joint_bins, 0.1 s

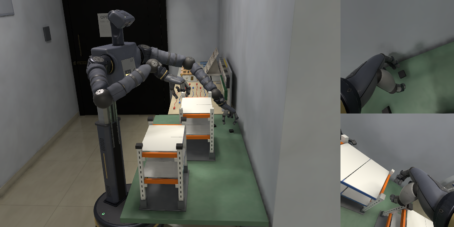R joints 66 44 -56 120 51 -74 41, 542 -98 398, 19 11 -98, 87 44 22, 40, tips 15 19 125, 24 74 125, 6 74 125, -10 40 66, -21 39 60. L joints 70 45 -107 65 50 -40 90, 639 384 73, 1 -15 -99, -80 -60 8, 53, tips 15 -12 125, 24 -78 126, 6 -81 125, -10 -40 66, -21 -39 59. Torso joints 858. Base. Camera 1325 -1472 903, -49 79 -36, 86 52 -4

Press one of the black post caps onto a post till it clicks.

128 128 128 128 128 128 128 108 128 128 128 128 128 128 128 128 128 128 128 128 128 128 128 127 123 127 122 123 126 128 113 128 128 128 128 129 128 128 129 128 128 128 128 128 128 128 128 128 128 128
